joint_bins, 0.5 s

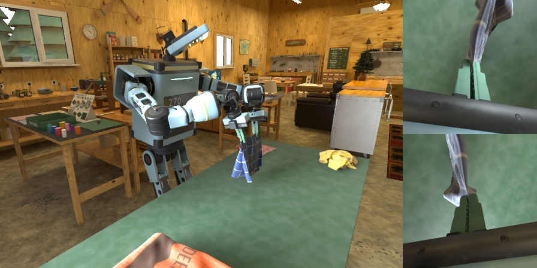R joints 76 24 -66 94 66 -85 -29, 509 -55 1035, 23 27 -93, 97 0 24, 2. L joints 80 28 -75 94 70 -78 -29, 513 71 1020, 24 -25 -94, -97 0 -24, 2. Torso joints 520. Base. Camera 989 -977 1374, -59 75 -29, 79 61 -2

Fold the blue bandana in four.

128 128 128 128 128 128 128 5 128 128 128 128 128 128 128 3 128 128 128 128
